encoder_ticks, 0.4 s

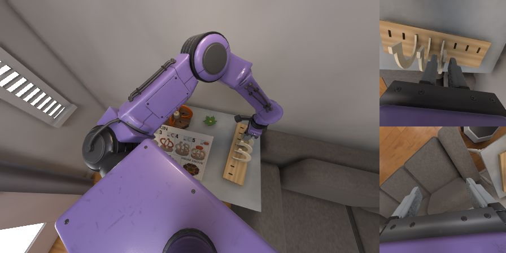R joints 156 -9 -79 101 57 -101 -50, 262 -559 520, 0 0 -100, 0 100 0, 94. L joints 118 -7 35 81 -24 -55 -6, 509 0 170, 0 0 -100, 96 29 0, 25. Torso joints 822. Base. Head 40 60. Camera 101 43 761, 38 32 -87, 64 -77 0
3819,1946,1151,3195,2696,902,1483,94,3390,1969,2444,2975,1776,1422,1976,25,822,0,0,2048,2502,2732

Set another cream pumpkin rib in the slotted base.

3818,1946,1151,3195,2696,902,1483,94,3364,1958,2431,2962,1763,1445,1971,25,822,0,0,2048,2502,2732
